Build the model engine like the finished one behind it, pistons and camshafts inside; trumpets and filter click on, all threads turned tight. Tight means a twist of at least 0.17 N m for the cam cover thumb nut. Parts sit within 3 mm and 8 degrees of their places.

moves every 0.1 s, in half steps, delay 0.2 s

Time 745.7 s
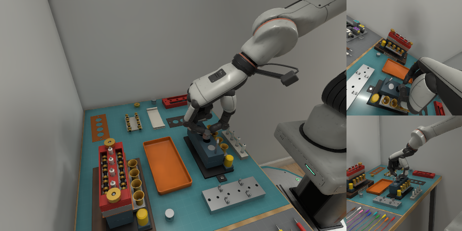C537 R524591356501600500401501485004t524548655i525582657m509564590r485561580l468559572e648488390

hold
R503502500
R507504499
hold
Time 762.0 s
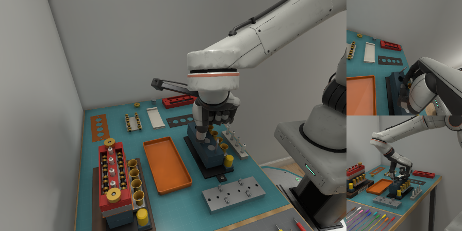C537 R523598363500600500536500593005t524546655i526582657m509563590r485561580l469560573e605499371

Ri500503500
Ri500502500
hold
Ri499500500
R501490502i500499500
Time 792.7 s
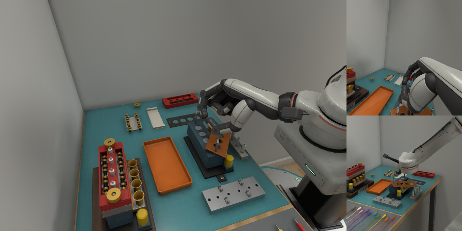C537 R521581358438578513465458584008t523546655i528586661m509563593r486559583l468558575e637488384

R510476502499494496500t498490504i497510502m500499507r499499506
R518484503501488492500
R525496505501480486500t500500501i499499500r499500502l500500501
R528508506502474480500t502501500i499498499
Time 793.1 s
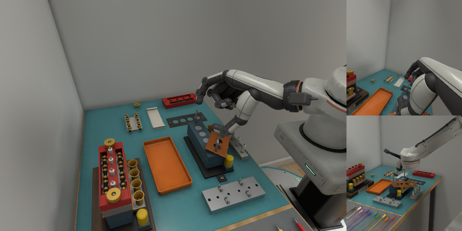C537 R523576358441580510459460582042t519523665i522611668m509562605r486557593l470556584e643488389

R524512504502472477500t502501500
R518514503504472479500
R514516504505470478500t501501500i500499500
R514516504507470476500
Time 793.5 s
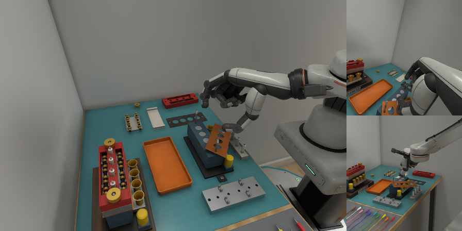C537 R529579358453588501438466571040t521524665i521609667m509562606r485557594l469555584e653489398

R513518503508470478500
R510520502509470480500
R508522501510470481500t500501500i500499500
R507524502510472484500
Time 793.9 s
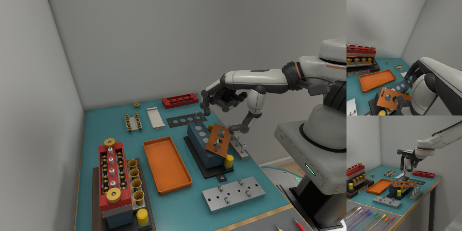C537 R533584358469595498418475552039t521525665i521608667m509562606r485557594l469555584e660491400

R506524501510478487500
R503524500508482488500
R503522500505488493500
R501518502502496496500
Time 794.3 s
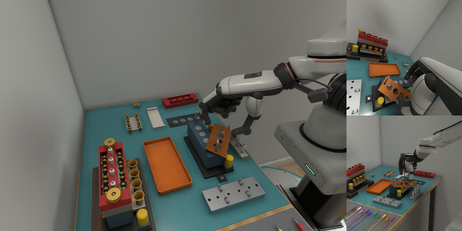C537 R534590358481598500408482534037t521526665i521607667m509562606r485557594l469555584e660490399

hold
R500500500500500500500
hold
R501500502
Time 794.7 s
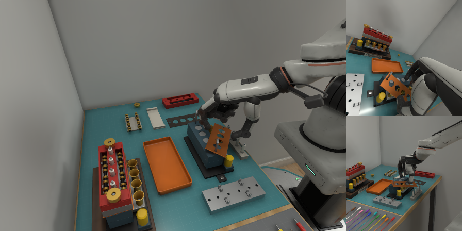C537 R535592358483598501407483532037t521526665i521607667m509562606r485557594l469555584e659490398

R501506502
R502520499498502501500
R502530496498504501500
R500526497
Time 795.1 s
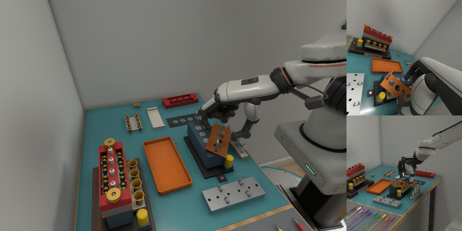C537 R535594358482598501407483533037t521526665i521607667m509562606r485557594l469555584e658490398

R499520498
R497516500
R497520500
Ri500501502
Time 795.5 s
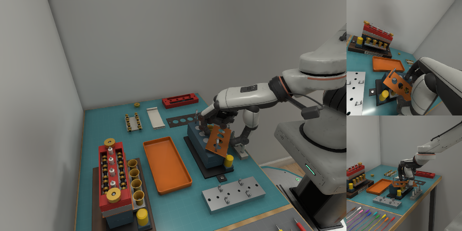C537 R534597357481598501408481534037t521526665i521607666m509562606r485557594l469555584e656489396

hold
Ri500501503
hold
R501518502501500494500
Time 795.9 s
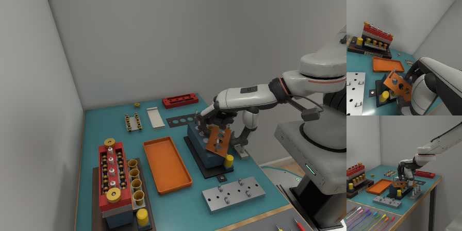C537 R534598357479598501408480534037t521526665i521607666m509562606r485557594l469555584e655489396

R504520502502500499500i500499503
R504522502503500500500
R504522502i501498502
hold
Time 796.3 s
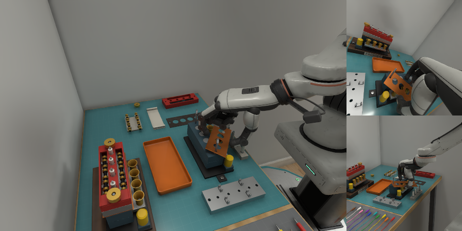C537 R534598357476597502409477533038t521526665i521609667m509562606r485557594l469555584e655489397

hold
Rt500501499i501496500
Rt502505491i502493492
Ri502493491
Rt500500501i502492491
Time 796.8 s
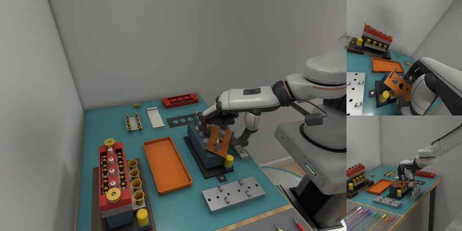C537 R534598357476597503409476533036t522528662i522609665m509562606r485557594l469555584e655489397

Rt499497506i501493496
Rt500502500i500497500
Rt501508496i500495501m500500497r500501498l501500498
Ri500494500m500500496r500500496l501501497
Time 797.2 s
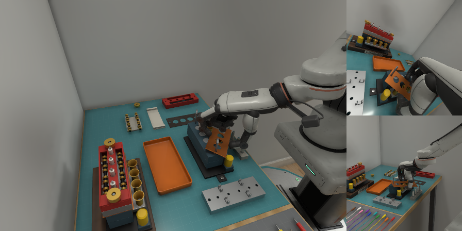C537 R534600357478597503408478534033t522528662i523603657m509562606r485557594l469555584e654489396

Rt500506497i501492498m500500495r500500496l501501496
Rt500504498m500500495r500500496l500500496
Rt500503499i501493498r500501496l500501497
Rt501502500i501494499
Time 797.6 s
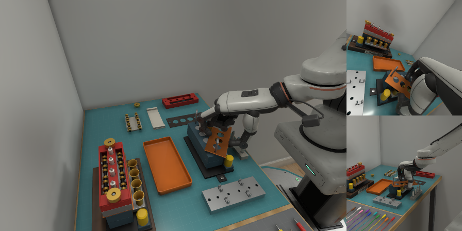C537 R534600357478598503408478533030t522531659i523603657m509562600r486557590l470556581e654489396

hold
hold
R501498502499500496500t500504499m500500501r500500501l501499501
R500490500501500492500
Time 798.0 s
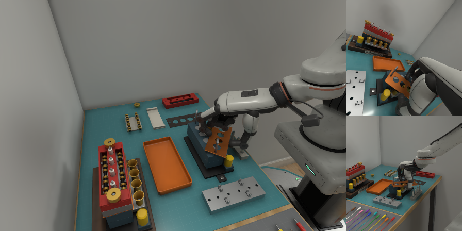C537 R534600357478598502408479533031t523530659i523602657m509562598r486558587l469557578e654489396

R497482500502498490500
R497476500505498491500
R498476501505500491500
R500478500505500491500
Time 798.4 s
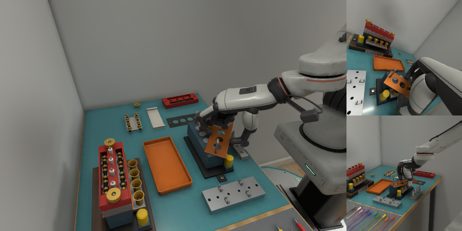C537 R534597357483599503407483533031t522530659i523601658m509562599r486558588l470556579e655489396

R500478500504500492500t501506498m500500499r500501499
R500476500503498495500
R498478501505496496500t501507498i501494498m500501498r500501498l500501499
R497480503505496496500
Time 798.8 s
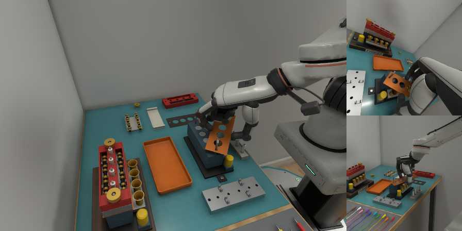C537 R535592357490599507406488531030t523530658i523602658m509562598r486558587l470556579e654489396

R494480502505490496500t500508498i501493497m500500498r500501498l500501498
R493484504506484498500
R493488504504488499500t500509498i501491497m500500497r500501498l501500498
hold
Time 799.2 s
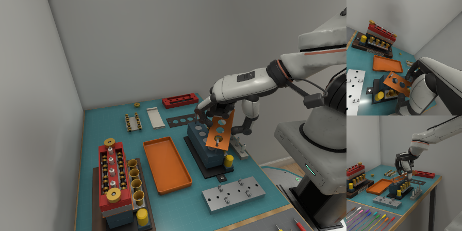C537 R533588357492599511403490524030t523531658i523602658m509562596r486559585l469558577e655489396

Rt501510497i502490496m500501498r499501498l500500498
hold
Rt501512497i502489496m500501498r500501498l500501498
hold
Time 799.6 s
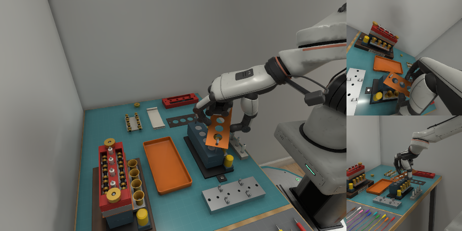C537 R533588358492599511403490522030t523531658i523602658m509563593r486560583l469558575e655489396

R502500499t501513497i502487495m500500498r500501498
R500500500495496504500
R498498504491490505500m500500498r499500498l500501499
R495496507488486507500
R492496506488480507500
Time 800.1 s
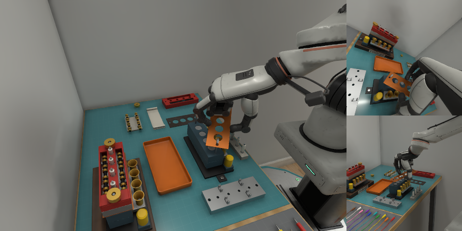C537 R533588357490599509403489520030t523532657i524602658m509563591r486561581l469559574e658490397

R489496506491476505500
R488498505497474503500
R487498503498476501500
R488498502498478501500
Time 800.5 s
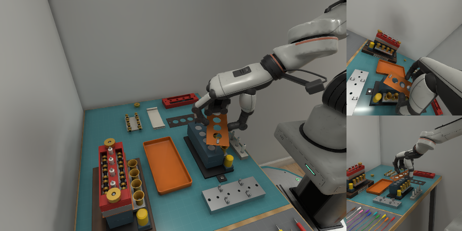C537 R531588358486599500401486505030t523532657i524602658m509564590r485561580l468560573e662491396

R488498502498478501500
R488498502500478500500
R487498500500478500500
R489498499500478500500
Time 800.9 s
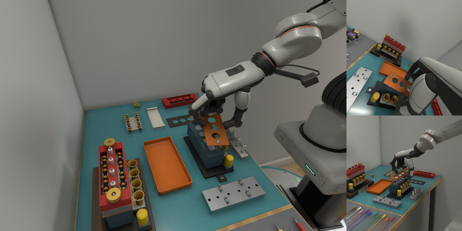C537 R528588358486599497402486488030t523532657i524602658m509564590r485561580l468560573e661490393

R490498500498478501500
R489498499498478501500
R492498499498484501500
R496498498500492500500
